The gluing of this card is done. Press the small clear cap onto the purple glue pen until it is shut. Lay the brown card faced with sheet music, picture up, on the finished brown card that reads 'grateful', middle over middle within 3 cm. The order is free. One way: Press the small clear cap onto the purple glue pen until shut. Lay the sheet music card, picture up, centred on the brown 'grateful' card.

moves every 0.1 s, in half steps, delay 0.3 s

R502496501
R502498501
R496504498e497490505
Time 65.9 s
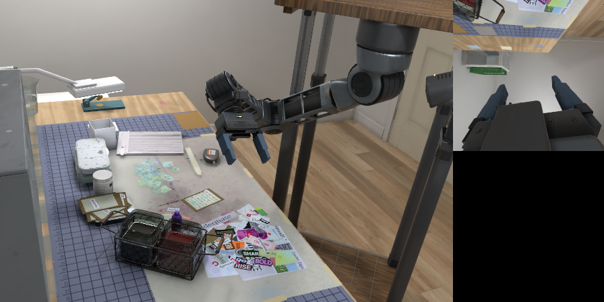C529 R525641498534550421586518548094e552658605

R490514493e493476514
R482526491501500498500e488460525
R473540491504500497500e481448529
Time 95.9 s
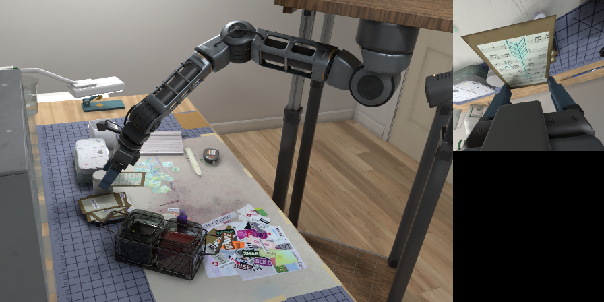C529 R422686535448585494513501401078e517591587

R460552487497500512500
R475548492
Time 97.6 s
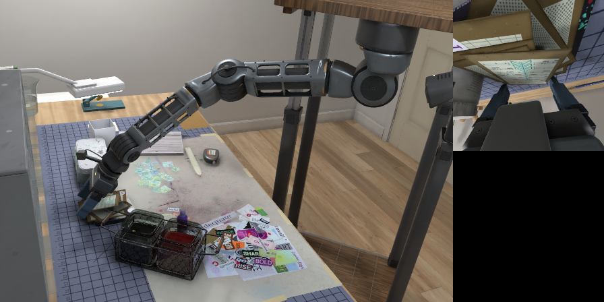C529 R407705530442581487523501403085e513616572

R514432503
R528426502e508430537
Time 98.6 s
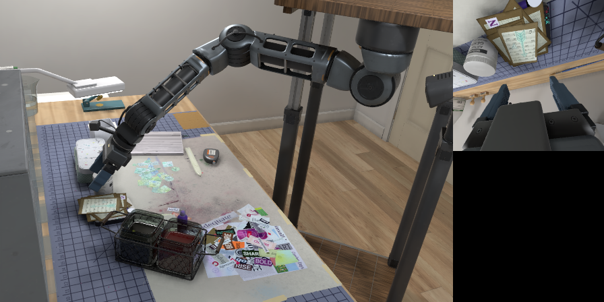C529 R418682530442580487523500403085e516593585

hold
hold
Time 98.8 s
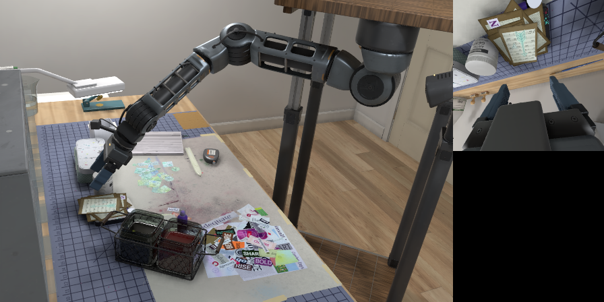C529 R418681530442581487523500403085e517593586

hold
hold
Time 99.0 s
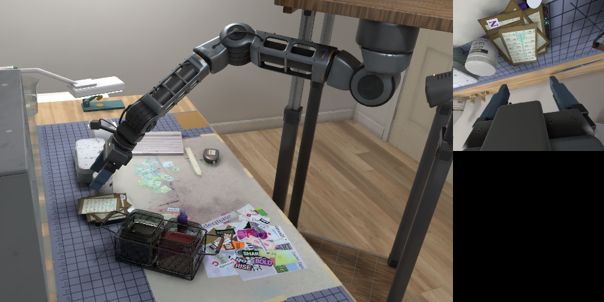C529 R418681530442581487523500403085e517593585

hold
hold
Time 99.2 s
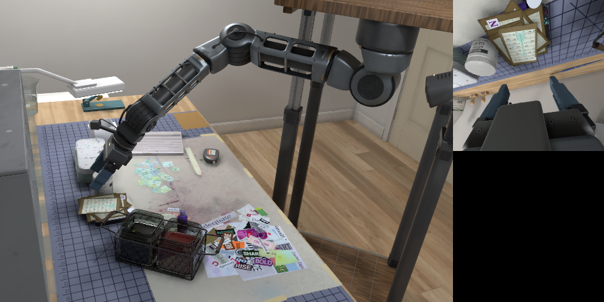C529 R418681530442581487523500403085e517593585

hold
hold
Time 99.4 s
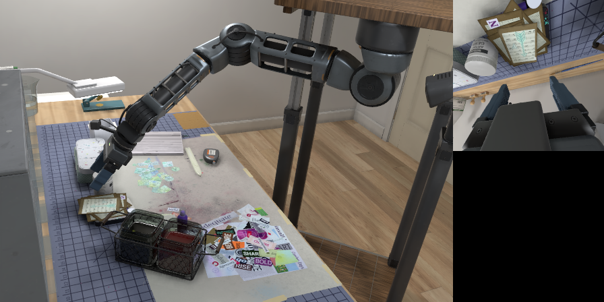C529 R418681530442581487523500403085e517593585

hold
hold
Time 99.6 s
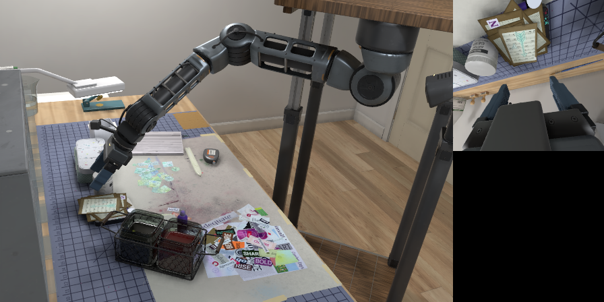C529 R418681530442581487523500403085e517593586

done
